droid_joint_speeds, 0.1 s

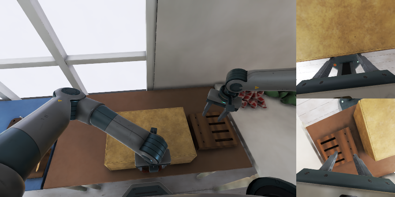R joints 89 64 -119 120 -107 65 -90, 464 -369 168, 0 0 -100, 50 87 0, 66. L joints 62 5 -111 126 -127 90 127, 268 -39 105, 1 0 -100, 0 -100 0, 90. Torso joints 846. Base. Head -5 53. Camera 129 -9 803, 60 -5 -80, -9 -100 0

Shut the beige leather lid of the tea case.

[0.00, -0.01, 0.00, 0.00, 0.00, 0.00, 0.00, 0.49, 0.31, 0.10, 0.32, 0.27, 0.43, 0.12, 0.03, 0.30, 0.001, 0.000, 0.000, 0.00, 0.00, 0.00]
